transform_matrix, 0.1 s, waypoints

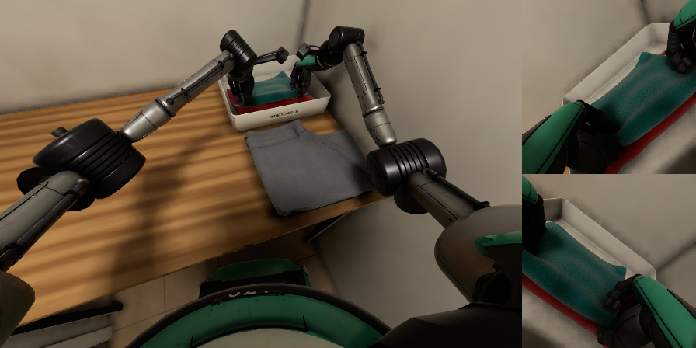R 711 -217 52, -1 8 -100, 97 26 1, 30, tips 15 27 123, 21 72 125, 4 73 124, -13 72 122, -27 74 109. L 677 -35 54, 2 -6 -100, -100 -6 -2, 11, tips 17 -41 119, 21 -63 123, 4 -69 124, -12 -70 122, -28 -72 109. Base. Head -7 49. Camera 151 -9 432, 51 -8 -86, -12 -99 2
right matrix: -0.260 0.966 -0.006 0.711 0.962 0.260 0.079 -0.217 0.078 0.015 -0.997 0.052; gripper: 0.030; thumb: 0.015 0.027 0.123; index: 0.021 0.072 0.125; middle: 0.004 0.073 0.124; ring: -0.013 0.072 0.122; little: -0.027 0.074 0.109
left matrix: 0.058 -0.998 0.021 0.677 -0.996 -0.059 -0.060 -0.035 0.061 -0.018 -0.998 0.054; gripper: 0.011; thumb: 0.017 -0.041 0.119; index: 0.021 -0.063 0.123; middle: 0.004 -0.069 0.124; ring: -0.012 -0.070 0.122; little: -0.028 -0.072 0.109
base: 0.000 0.000 0.000
head: -0.119 0.851

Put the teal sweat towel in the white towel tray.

right matrix: -0.260 0.966 -0.007 0.710 0.962 0.259 0.080 -0.218 0.079 0.014 -0.997 0.053; gripper: 0.000; thumb: 0.019 0.062 0.109; index: 0.020 0.052 0.119; middle: 0.004 0.063 0.122; ring: -0.013 0.068 0.122; little: -0.027 0.070 0.109
left matrix: 0.058 -0.998 0.021 0.675 -0.996 -0.059 -0.060 -0.037 0.061 -0.017 -0.998 0.054; gripper: 0.000; thumb: 0.018 -0.054 0.115; index: 0.020 -0.052 0.120; middle: 0.004 -0.063 0.122; ring: -0.012 -0.065 0.122; little: -0.028 -0.066 0.109
head: -0.108 0.854
